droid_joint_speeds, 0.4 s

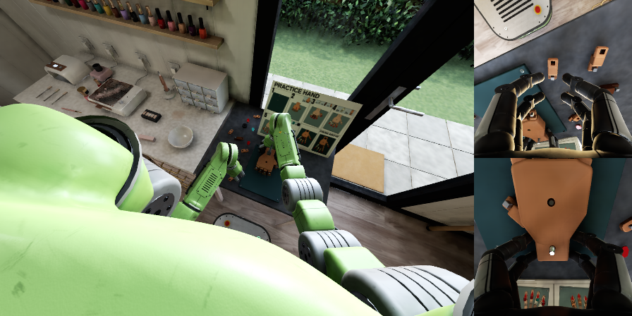R joints -25 19 32 39 144 109 80, 544 14 24, 0 -1 -100, 0 100 -1, 57, tips 18 -38 146, 18 35 145, -18 34 145, -18 -35 146. L joints -9 -53 64 86 147 109 40, 350 145 48, 13 -6 -99, 41 91 0, 28, tips 18 22 146, 18 -22 147, -18 -22 147, -18 22 147. Torso joints 728. Base. Camera 90 25 794, 41 17 -90, 38 -93 0

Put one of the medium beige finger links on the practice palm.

[0.00, -0.02, 0.04, 0.02, -0.02, 0.05, -0.03, 0.55, 0.000, 0.000, 0.000, 0.000, 0.000, 0.000, 0.000, 0.000, 0.000, 0.000, 0.000, 0.000, 0.00, 0.00, 0.00, 0.00, 0.00, 0.00, 0.00, 0.78, 0.000, 0.000, 0.000, 0.000, 0.000, 0.000, 0.000, 0.000, 0.000, 0.000, 0.000, 0.000, 0.000, 0.000, 0.000, 0.000]
